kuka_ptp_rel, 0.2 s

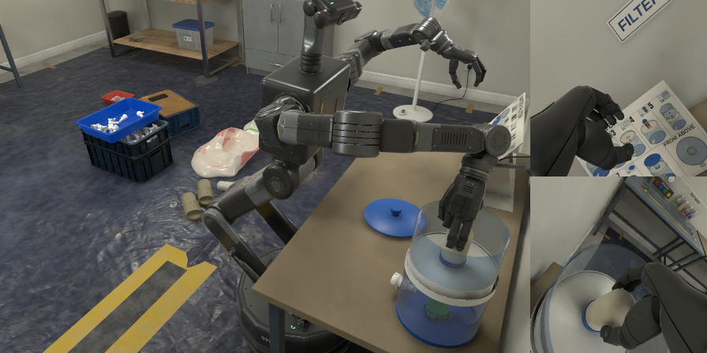R joints 119 29 -118 81 -90 107 -43, 540 -272 274, -1 0 -100, -7 -100 0, 51, tips 16 13 125, 25 78 126, 6 79 125, -10 43 56, -22 41 51. L joints 110 98 -77 130 -105 64 -144, 413 391 375, 34 -1 -94, -94 0 -34, 38, tips 15 -21 124, 21 -73 125, 4 -74 125, -12 -73 122, -28 -76 109. Torso joints 249. Base. Camera 558 -1103 940, -45 70 -56, 85 52 -3

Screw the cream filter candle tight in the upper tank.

R: PTP_REL {A1 2.87, A2 5.65, A3 -0.94, A4 10.53, A5 -7.88, A6 -9.40, A7 -14.46}
R: GRIP(58.5)
R: SET_thumb({thumb_x -0.7, thumb_y -4.2, thumb_z 0.0})
R: SET_index({index_x -0.5, index_y 3.7, index_z 0.0})
R: SET_middle({middle_x 0.0, middle_y 3.7, middle_z 0.0})
R: SET_ring({ring_x 0.1, ring_y -2.3, ring_z 2.7})
R: SET_little({little_x -0.3, little_y -1.1, little_z 1.4})
L: PTP_REL {A1 -0.12, A2 -0.04, A3 -0.15, A4 0.08, A5 -0.22, A6 -0.11, A7 0.16}
L: GRIP(37.4)
SET_torso({t1 1.0})
